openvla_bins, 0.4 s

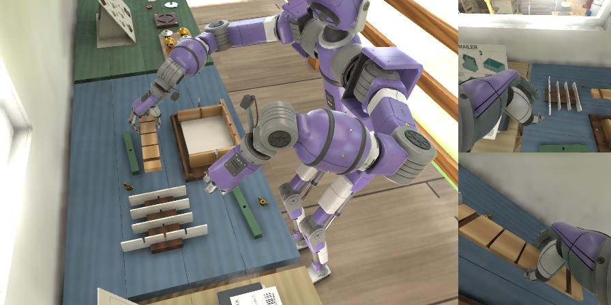R -281 -87 1352, 0 73 69, -97 16 -16, 47, tips 15 16 124, 23 78 125, 6 78 125, -10 38 61. L -14 54 879, -7 27 96, 77 -59 22, 28, tips 15 -25 125, 24 -68 126, 6 -68 126, -10 -41 66. Base. Camera 946, 0 -73 -69

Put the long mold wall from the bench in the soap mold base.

128 120 121 128 128 128 85 128 128 128 128 128 128 128 128 128 128 127 129 128 128 128 128 128 128 88 128 131 128 128 124 128 128 124 128 128 128 128 128 128 128
